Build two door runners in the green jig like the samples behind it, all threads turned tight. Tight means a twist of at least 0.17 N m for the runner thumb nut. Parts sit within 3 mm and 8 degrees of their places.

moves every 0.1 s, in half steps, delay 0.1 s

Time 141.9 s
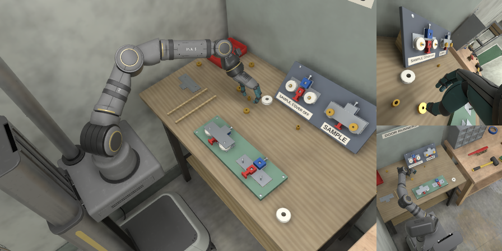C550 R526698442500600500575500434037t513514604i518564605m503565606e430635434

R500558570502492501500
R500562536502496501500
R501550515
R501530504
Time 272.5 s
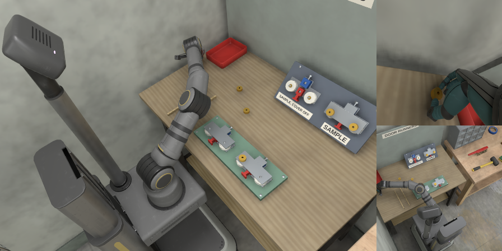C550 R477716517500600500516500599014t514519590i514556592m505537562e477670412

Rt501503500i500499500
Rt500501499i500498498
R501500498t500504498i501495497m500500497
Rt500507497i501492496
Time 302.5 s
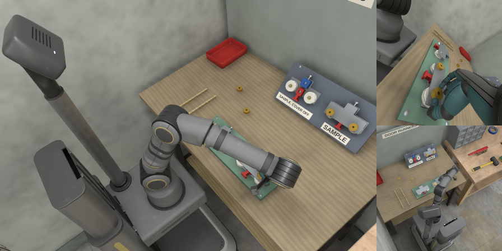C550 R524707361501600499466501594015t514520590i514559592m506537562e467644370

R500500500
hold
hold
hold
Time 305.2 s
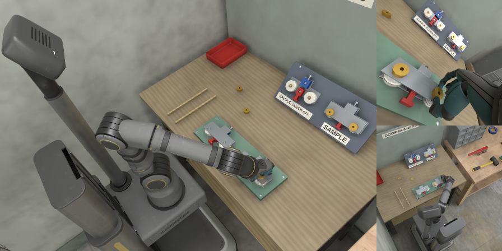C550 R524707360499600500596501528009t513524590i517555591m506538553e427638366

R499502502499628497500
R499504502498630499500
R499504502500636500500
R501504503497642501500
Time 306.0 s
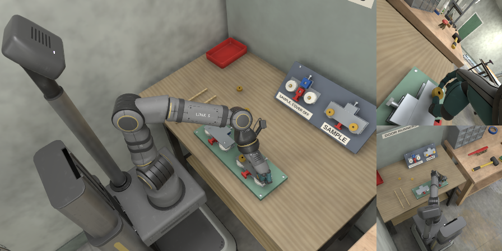C550 R524707360499600501530501405010t514524590i516555591m506538553e439638378

R502502501497586501500e595520422
R502502501497550501500
hold
hold
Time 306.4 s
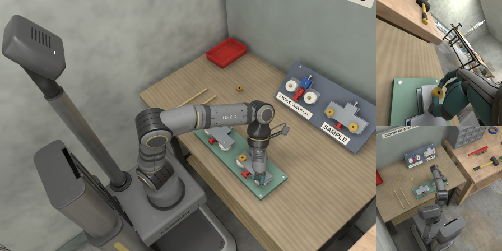C550 R524707361500600500475500403010t514524590i517555591m506538553e455640365

hold
hold
Rt503509496i500490495
R503500499500490500500t501502499i500498499
R503500499500460500500t500499500i500501500
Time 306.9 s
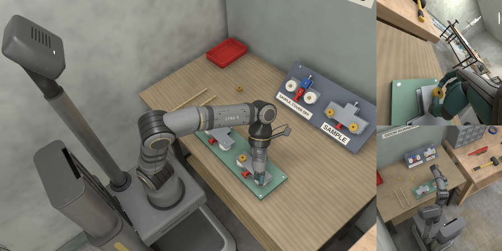C550 R524707361500600500472500404010t514524590i518555591m506538553e456640364

R503498499502424501500t500498500i500502500
R500498500501390503500t500497500i500502500
R500500500499368502500t499497500i500502500
R501498498498356499500
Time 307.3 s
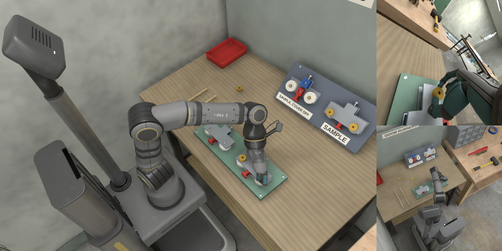C550 R524708361500600502506502400013t515522590i518557592m506538553e446638373

R503496499499350497500
R505494498499354496500
R504494499499360496500
R503496497499366497500
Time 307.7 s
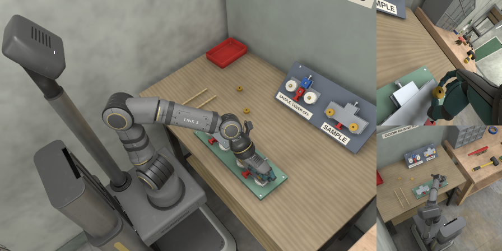C550 R524708361498600501577502437016t514520590i518559592m506538553e428639383

R503498497499370497500i498500500m500499504
R504502495499370497500m500500505
R503502497499366497500m500499505
R503502497501360498500i499500500m500500504
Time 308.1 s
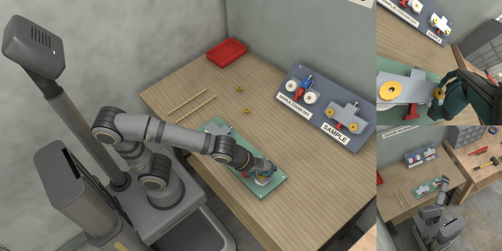C550 R524707361499600500600501507015t514520590i516559592m506537556e425639370

R504500499501354498500i499500500m500500503
R504498499501350498500m500500503
R504496501501348496500
R504498501501348496500i499500500e648528526
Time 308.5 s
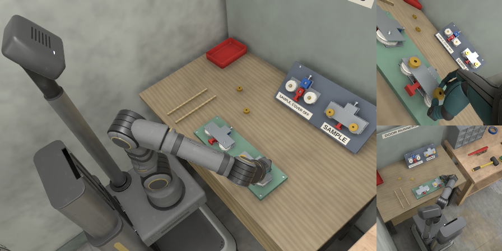C550 R524708360498600499564502577015t514520590i515559592m506537561e441637366

R501500503503348499500
R499502502502356501500
R497500501501378503500
R497500501501410503500
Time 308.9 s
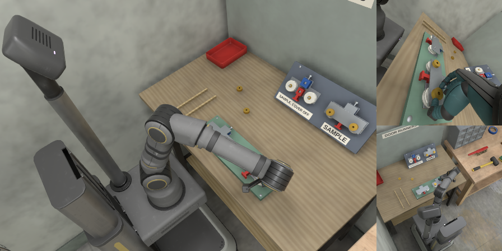C550 R524707361501600499483501599015t514520590i514559592m506537562e464642370

R500500500502448501500
R500500500
R500500500500492500500
hold
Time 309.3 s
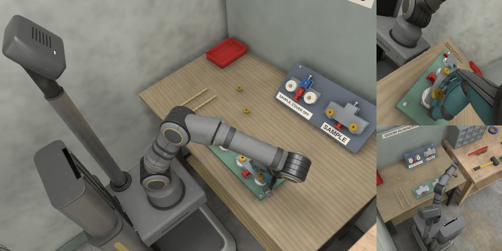C550 R524707361501600500446500584015t514520590i514559592m506537562e470646370

hold
hold
hold
Rt501504500i501496500
R502500501500502500500t501505500i501495500
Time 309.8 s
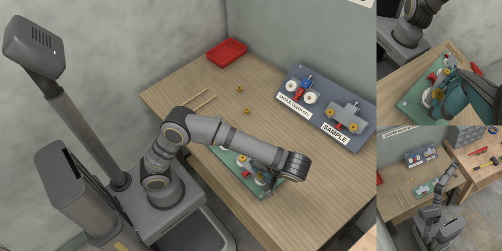C550 R524707361500600500445500584015t514520590i514559592m506537562e470646371

R502500501500510500500
R502500501500522500500t500501499i500498499
R500500500500548500500t501510496i502490495m500500499
R500502500500578500500t502518491i503483489m500500497
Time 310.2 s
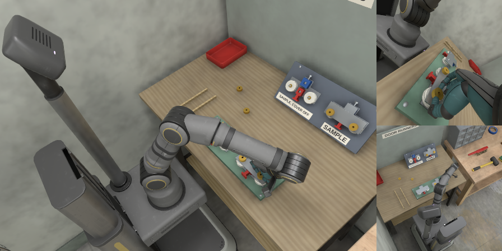C550 R524707361500600500451500587010t514522590i515555591m506537562e470646370

R501502498500608500500t503522489i504480487
R501502498500630500500m500500497
R501502498500644500500t503522488i502479487m500500497
R500502500502650501500t503521489i503480488
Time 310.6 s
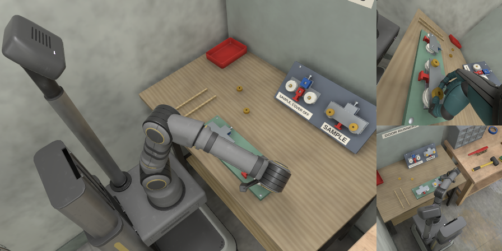C550 R524707360500600499510501600009t514524590i515555591m506537558e460641369

R500504500502652501500t503520490i503480489m500500497
R500504500502652501500t503519491i503481490
R500504500501646498500t503517491i503482490m500500498
R500504500501638498500t502516492i502484491m500500498
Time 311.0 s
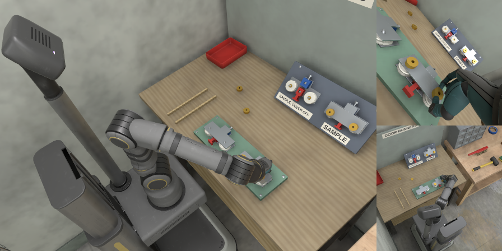C550 R524707360498600499582502557009t514524590i515555591m506537555e437637366

R500504500499632497500t501515493i503484492m500501498
R499504502501628498500
R501502504499628497500t504514493
R501504503498630499500
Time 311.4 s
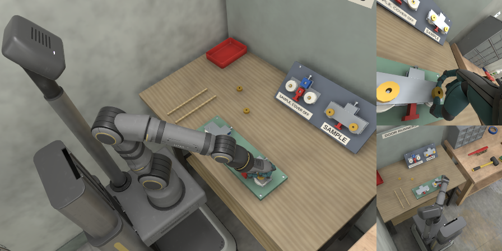C550 R524708360499600501599501485009t512524590i521554592m506538553e424639371

R501504503498636499500t505514494i497485492
R501504503497642501500t505513494
R501504503497648501500i497486493
R501504503498650499500t504512495
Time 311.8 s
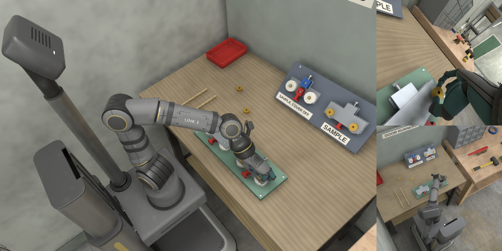C550 R524708360499600501560502420009t514524590i520555592m506538553e429639382

R502502501496646499500i498487493
R502502501496624499500
R500502500497594501500
R500502500497556501500
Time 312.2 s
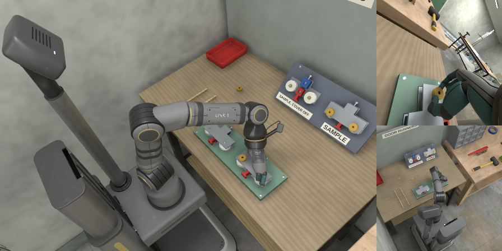C550 R524708361500600501486501401010t516524590i514555592m506538553e449638370

R500502500499528502500
hold
hold
hold
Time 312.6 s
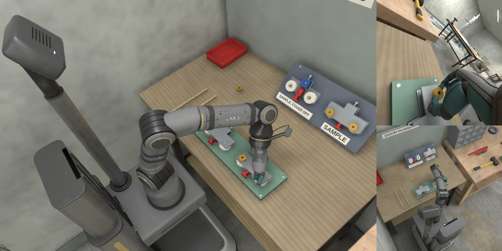C550 R524708361501600500469501405010t516524590i514555591m506538553e457640365

R500502500499498502500t501510497i502490496
R500500500499490502500t500503499i500497499
R503500499499460502500t500499500i500501500
R503498499500426500500t500498500
R500500500500390500500t500497500i500502500
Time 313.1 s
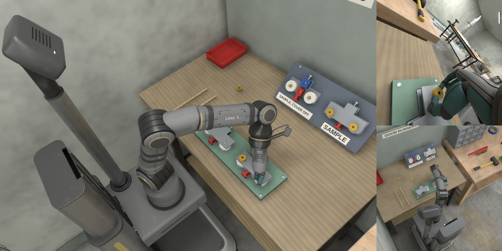C550 R524708361500600500475500403010t517523590i514556592m506538553e455640366

R500500500500366500500i500502500
R500498500498354499500t499498500
R503496499498350499500i499502500
R504494499499352497500i500501500m500499502
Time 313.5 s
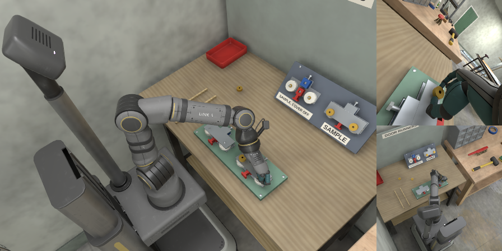C550 R524708361499600501542502409015t516520590i514558592m506538553e436638381

R505494498499358496500
R505496498499364496500
R504498495499370497500t499500500m500500503
R503502497499370497500m500500505
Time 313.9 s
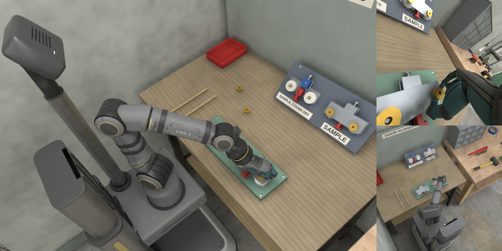C550 R524707361499600501595501469015t516520590i514559592m506537555e424639377

R503502497498364499500m500500505
R503502499501358498500m500500504
R504500499501352498500t499500501m500500503
R504498499501348496500
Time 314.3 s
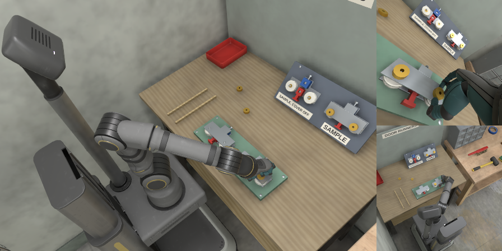C550 R524708361498600500590502543015t515520590i514559592m506537560e430638365

R504496499501346496500t499500500
R504496501501346496500e652528532
R501498503503346499500
R499502502502354501500
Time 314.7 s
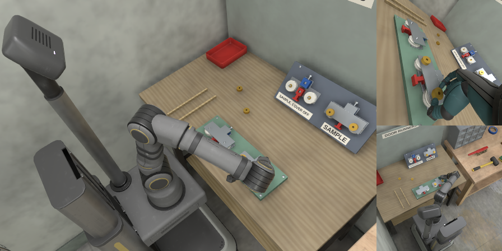C550 R524707360500600498526501597015t514520590i514559592m506537562e454639369

R499502502504378501500
R499502502501410503500
R500500500501448503500
hold
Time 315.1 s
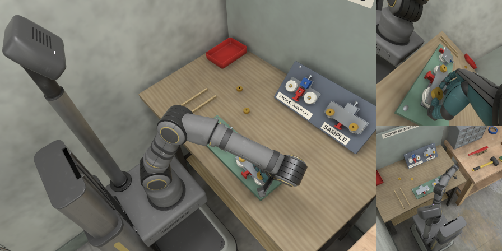C550 R524708361501600500454500589015t514520590i514559592m506537562e469645371

hold
hold
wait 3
Rt500504500i500496500
Ri500495500
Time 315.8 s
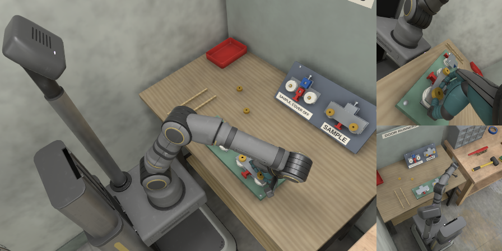C550 R524708361500600500445500584015t514520590i514559592m506537562e471646371

Rt501504500i501495500
Rt500499500i500498499
Rt501509496i502490494m500500499
Rt502518491i504482489m500500497
R500498500501502498500t503523488i505479486
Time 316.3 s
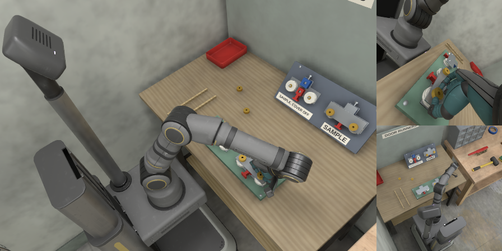C550 R524708361500600500446500584010t514522590i515555591m506537562e471646371

R500498500501510498500i505479487m500500497
R500498500500526500500t503521489i504480488m500500497
R500500500500554500500t503517491i503483491
R500502500500584500500t503513494i502487494m500500497
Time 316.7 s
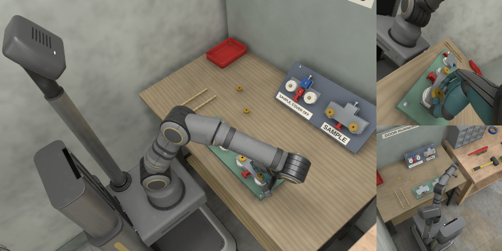C550 R524707361501600500450500587009t513523591i515555591m506537558e470646371

R500504500500612500500t503510495i500490495
R500504500500630500500t504511495i499489495m500500498
R500504500502640501500t504512495m500500498
R500504500502644501500t504513494i502487494
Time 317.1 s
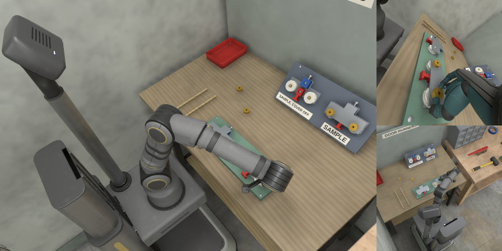C550 R524708360501600499503501600010t513523590i515555591m506537555e459641369

R500504500502646501500t503515493i502486493m500501498
R500504500502644501500i502485493
R500504500500640500500
R500502500501634498500t504516493
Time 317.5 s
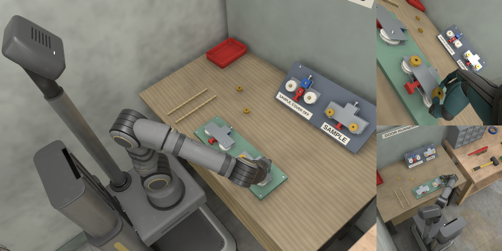C550 R524708360499600499576501565010t513523590i514555591m506537553e436638365

R500502500499630497500
R500502500499628497500
R499502502499628497500
R499504502499630497500
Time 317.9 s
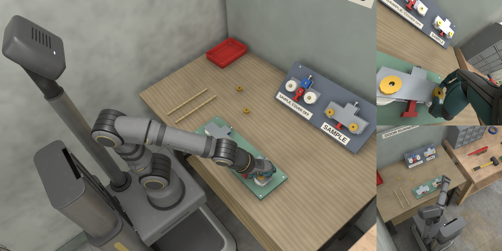C550 R524708360499600500600501496010t514523590i514555592m506538552e424639371

R501504503498634499500t503515493
R502504501498638499500
R502504501498642499500
R502504501498644499500t504514493i503486493
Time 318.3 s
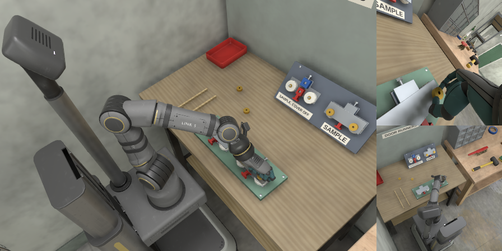C550 R524708360499600501570501429010t513524590i514555592m506538552e429639382

R502504501498634499500
R502504501498612499500
R502502501498578499500
hold
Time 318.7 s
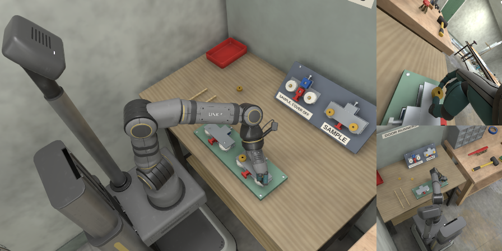C550 R524708360500600501502501400010t514524590i516555592m506538552e447638372

R503502499499518502500
hold
hold
hold
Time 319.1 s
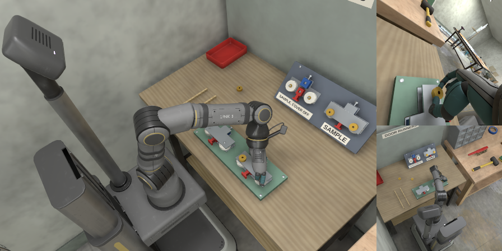C550 R524708361500600500483500401010t514524590i516555592m506538552e453639367

R503502499500498500500t503511496i501489495
R503500499500490500500t501504499i500496499
R503500499500460500500t500499500i500501500
R503498499500426500500t500498500
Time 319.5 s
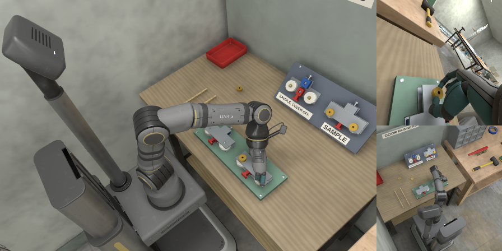C550 R524708361500600500486500401010t514523590i516555592m506538552e453639368

R500500500500392500500t500498500i500502500
R500500500500370500500t499497500i500502500
R501498498498360499500i500502500
R503494499499356497500
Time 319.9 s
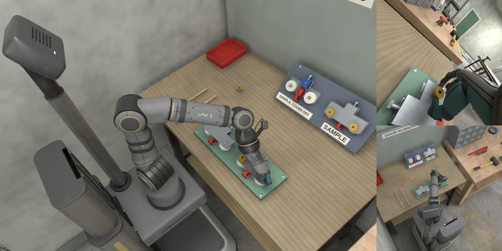C550 R524708361499600501544502410015t513520590i516558592m506538552e438638379

R504494499499360497500
R504496499499364497500
R503498497499370497500
R504500495499372497500t501500500i499500500m500499504
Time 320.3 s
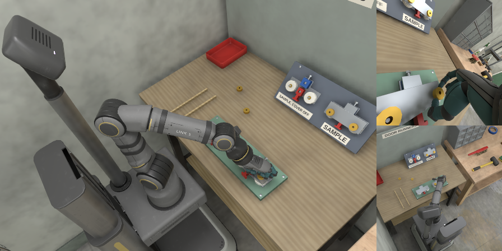C550 R524708361499600500595501469016t513519590i516559592m506538552e425639378

R503502497499370497500m500498506
R503502497501364498500i499500499m500499506e563492451
R503500499501356498500i498500499m500500505
R504498499501354498500i499500500m500501504
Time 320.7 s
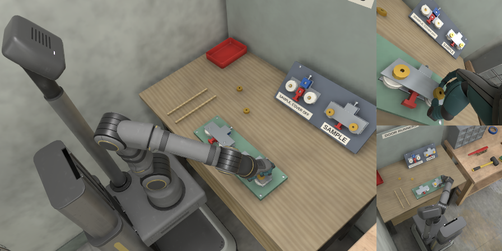C550 R524708360498600500591502542015t514519590i515559591m506536559e428638366

R506496502501352496500
R504498501501352496500
R502498501501352498500
R500500500503352499500
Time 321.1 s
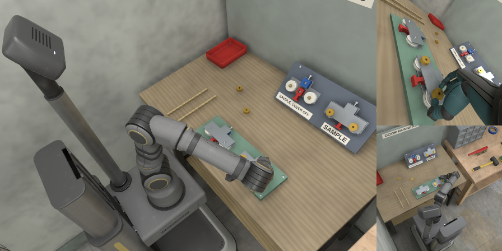C550 R524708360500600499530501595016t514519590i514559592m506537562e449638368

R499500502502364501500
R499502502501388503500
R499500502501420503500
R499500502502454501500
